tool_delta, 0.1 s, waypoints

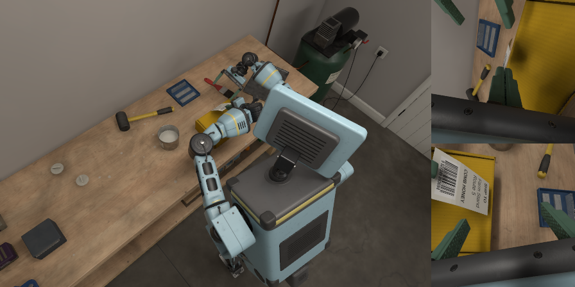R 127 1173 1007, -58 73 -36, -76 -32 57, 110. L 151 1164 888, -51 63 58, 42 77 -47, 0. Base. Camera 2234, 6 86 50, 100 -7 0

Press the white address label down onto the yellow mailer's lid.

R509503508501500500500 L497518504499499500501 B500500501
